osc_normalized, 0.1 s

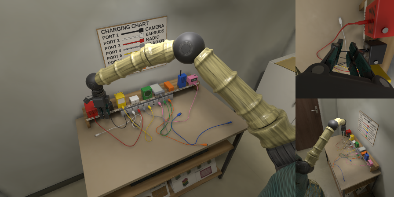R 899 -434 144, 0 0 -100, 19 -98 0, 21. Base. Camera 477 211 852, 18 -74 -64, -98 -19 -5

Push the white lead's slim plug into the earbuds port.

[0.128, 0.104, -0.005, 0.003, 0.003, 0.209, 0.62, 0.000, 0.000, 0.000]
